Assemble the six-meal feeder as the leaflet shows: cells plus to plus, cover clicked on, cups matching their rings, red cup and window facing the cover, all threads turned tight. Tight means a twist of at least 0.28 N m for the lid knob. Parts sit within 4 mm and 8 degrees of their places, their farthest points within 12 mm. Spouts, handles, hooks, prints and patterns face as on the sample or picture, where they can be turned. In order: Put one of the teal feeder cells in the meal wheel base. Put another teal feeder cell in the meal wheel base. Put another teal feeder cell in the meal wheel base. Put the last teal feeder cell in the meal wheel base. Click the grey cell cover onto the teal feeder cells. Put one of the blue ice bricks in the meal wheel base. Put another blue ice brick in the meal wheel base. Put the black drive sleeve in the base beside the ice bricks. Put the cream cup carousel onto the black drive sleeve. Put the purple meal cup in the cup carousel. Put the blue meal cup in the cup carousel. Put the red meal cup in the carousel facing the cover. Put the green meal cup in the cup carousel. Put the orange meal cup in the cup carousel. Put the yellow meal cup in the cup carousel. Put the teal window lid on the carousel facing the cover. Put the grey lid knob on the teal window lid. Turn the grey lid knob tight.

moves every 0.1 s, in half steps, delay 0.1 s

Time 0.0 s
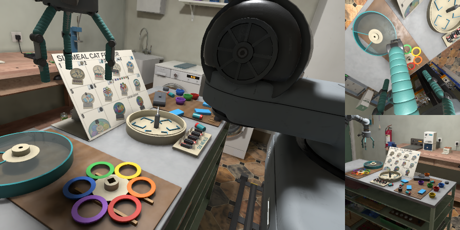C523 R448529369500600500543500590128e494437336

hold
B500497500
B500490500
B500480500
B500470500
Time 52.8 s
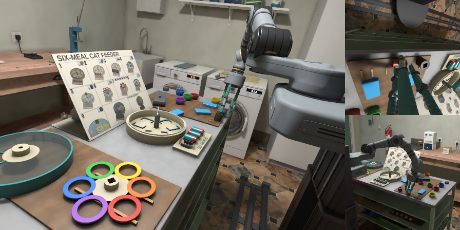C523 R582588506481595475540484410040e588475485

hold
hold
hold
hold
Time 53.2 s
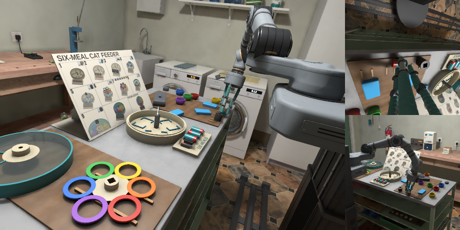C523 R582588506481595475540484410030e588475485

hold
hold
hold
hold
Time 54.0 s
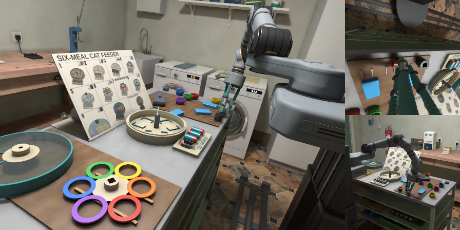C523 R581586506481595475540484410029e588473484

R474432453505476499500
R455454426508460498500
R444484405508448498500
R439498398506444497500
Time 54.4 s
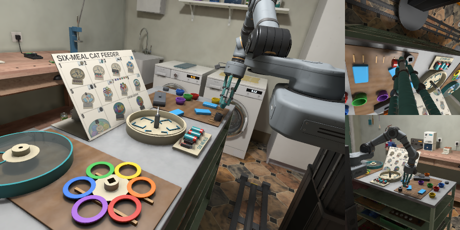C523 R576574497485596477555489418029e580460473

R437500397505442496500
R440500396503442495500
R440502396503444495500
R439500398500444496500
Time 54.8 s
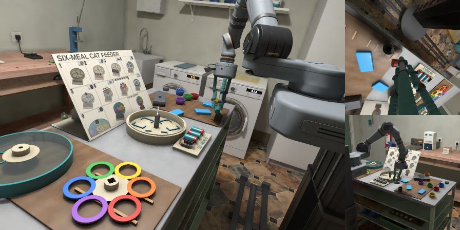C523 R562573474498598478585490448029e565452458

R439500398499442495500
R440500399498444496500
R439500398496444495500
R440500396494444494500
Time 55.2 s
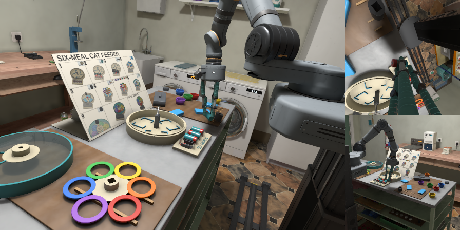C523 R549574452511598481599487489029e549448441

R440500396491444495500
R440500399490446494500
R441502402490446494500
R451510417490456497500
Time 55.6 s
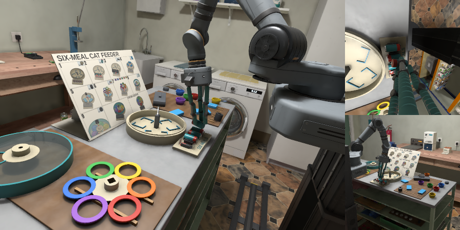C523 R536574429523596483593483532029e533448424

R464520438490468497500
R479522467494482499500
R493520489
R498512499
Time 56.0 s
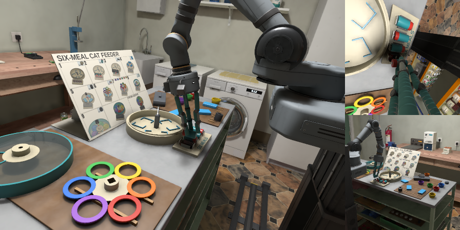C523 R527577415531594486581482557029e522452413

R499504502499500502500
hold
hold
R502498501
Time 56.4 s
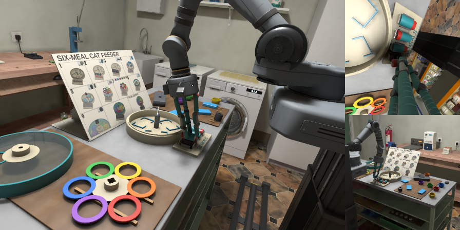C523 R527579415530594485581483557029e521453414

hold
hold
hold
R500506500505502507500
R503512499507502516500
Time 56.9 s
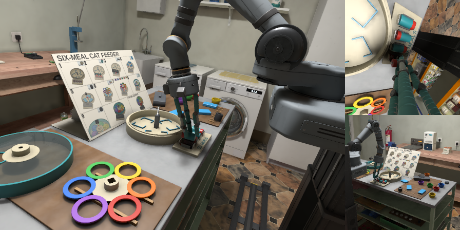C523 R527579415530594485581483557029e521453414

R504514498507502516500e523498488
R501512498506500510500e512502491
R501508498e503502495
R503506499
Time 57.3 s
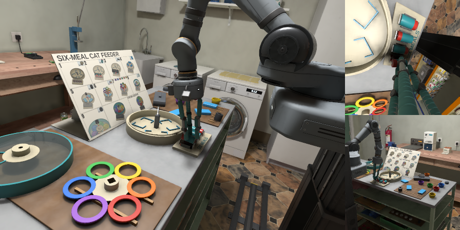C523 R528581414520597489583489555029e525453412

R499506502495500488500
R496506502490500478500
R497508501491500483500
R500510500
